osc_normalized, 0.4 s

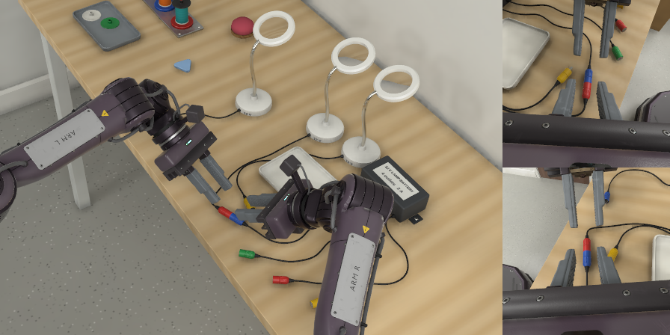R 639 -187 56, 18 81 -56, 98 -22 0, 29. L 656 -122 56, -17 -75 -64, -98 22 0, 29. Camera -186 -461 1106, 64 21 -74, 36 -93 4

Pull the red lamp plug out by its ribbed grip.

[0.001, 0.016, -0.041, 0.000, 0.000, 0.000, 0.48, -0.008, -0.009, -0.048, 0.000, 0.000, 0.000, 0.48]
